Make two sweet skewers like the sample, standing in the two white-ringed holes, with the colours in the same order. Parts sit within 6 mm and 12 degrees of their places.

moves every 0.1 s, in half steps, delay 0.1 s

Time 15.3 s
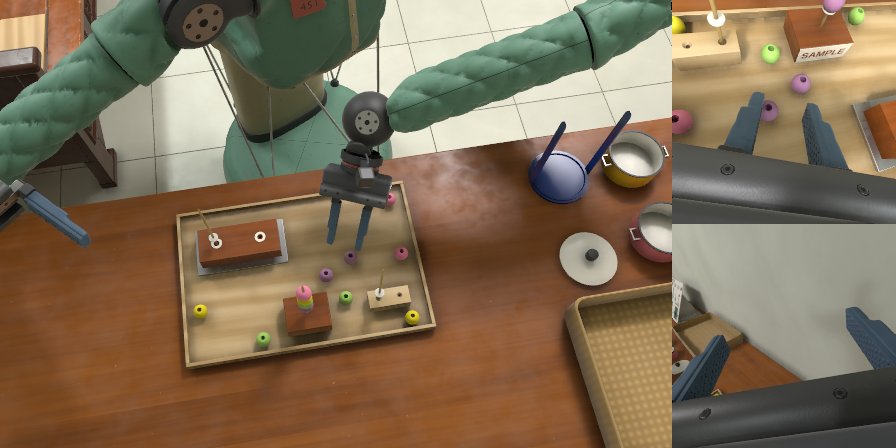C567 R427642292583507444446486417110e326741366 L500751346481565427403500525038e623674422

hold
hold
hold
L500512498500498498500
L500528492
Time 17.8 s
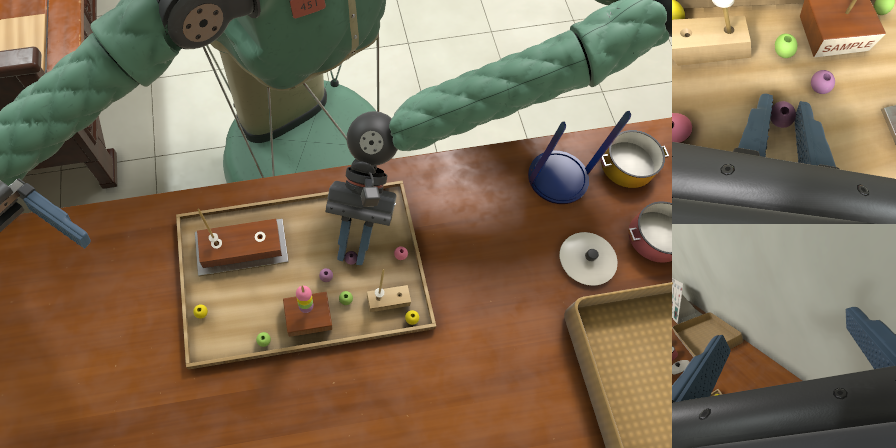C567 R427642292583507444446486417110e326741366 L501759342483566427403501524023e622680420

L443448516498504500500e459462474
L429438519500504500500e449458468
L423432519500504500500e441456466
L421430519500506500500e441452470
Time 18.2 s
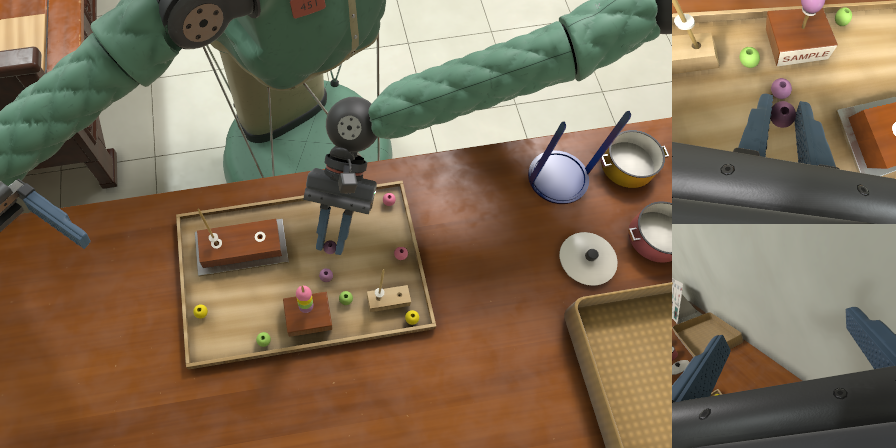C567 R426642292583507444446486417110e326741366 L488748345481565427403501526023e613670414

L421428521e441454472
L421428521500504500500e437458473
L419428521500506500500e435456475
L419430519500506500500e437458479
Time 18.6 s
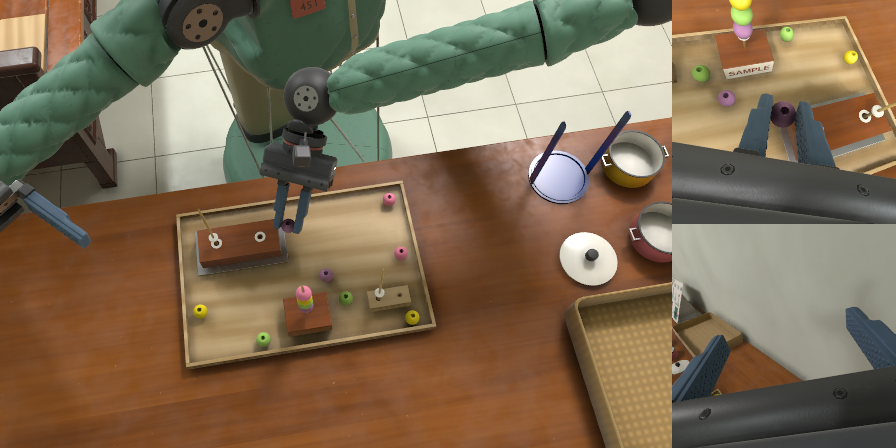C567 R427642292583507444446486417110e326741366 L473735348479566428404501529023e603662410

L421430521498506500500e435460481
L423432521498506502500e437464483
L425434519500506502500e441466484
L437444517500508500500
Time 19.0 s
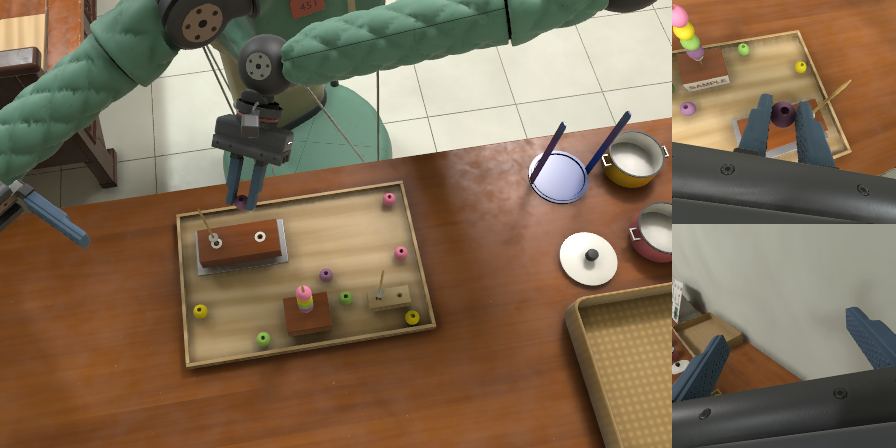C567 R427642292583507444446486417110e326741366 L456721352476565428405501533023e590652407

L452460512
L472474509500504500500
L488488506
hold
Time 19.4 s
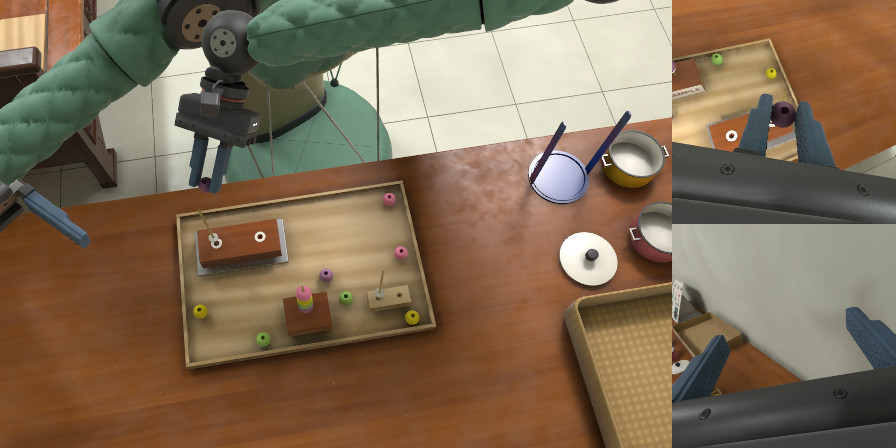C567 R427642292583507444446486417110e326741366 L445712355473566430407501537023e582647406

hold
hold
L493498484
L487498469498500502500
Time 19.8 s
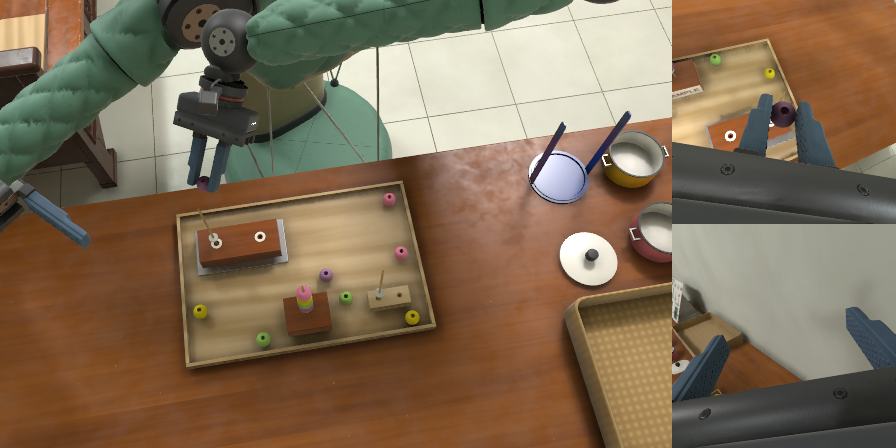C567 R427642292583507444446486417110e326741366 L445712354473566430407501537023e581647405

L487504467e481516483
L489510472
L493516486
L498524498
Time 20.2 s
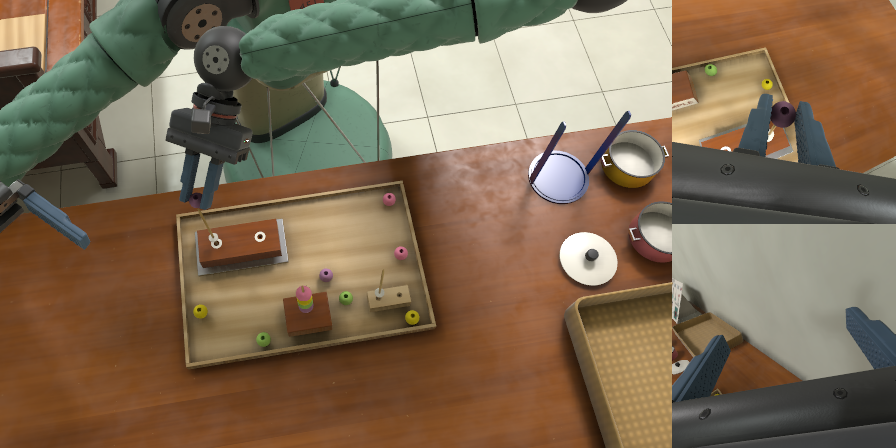C567 R427642292583507444446486417110e326741366 L442714347472565429407500537023e579650403

L502538502
L502552502e491534480
L502564502e491538478
L502572502e489548474
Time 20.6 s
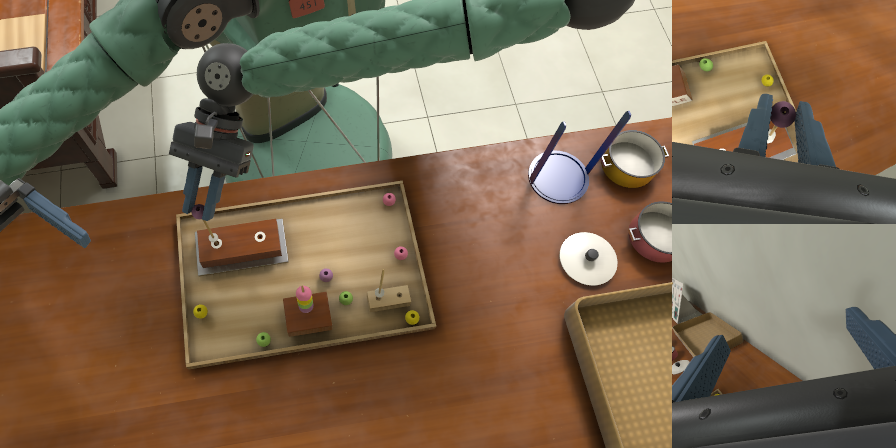C567 R427642292583507444446486417110e326741366 L442724347472565429407500537023e578656400

L502576502e491554472
L502572502e489554474
L502558502e491544480
L502538502
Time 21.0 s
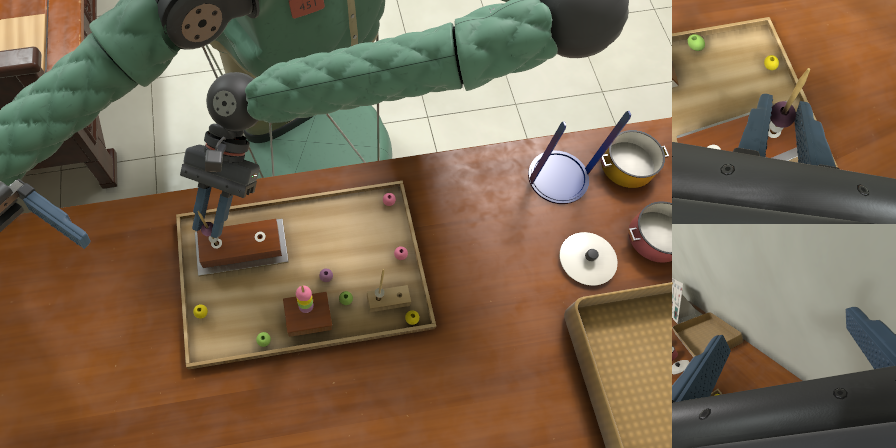C567 R427642292583507444446486417110e326741366 L442740346472565429407500537023e577666395

L500518504
L500504504
hold
hold
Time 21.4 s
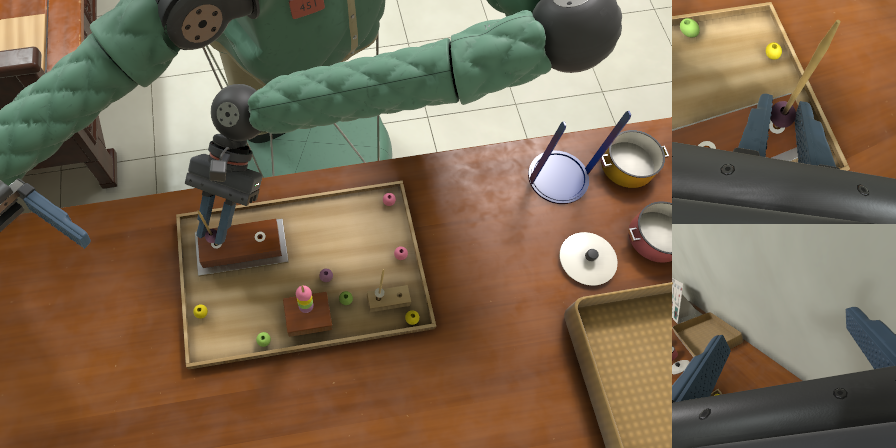C567 R427642292583507444446486417110e326741366 L443744347472565429407500537023e577667395

L500498502500500500510
hold
hold
hold
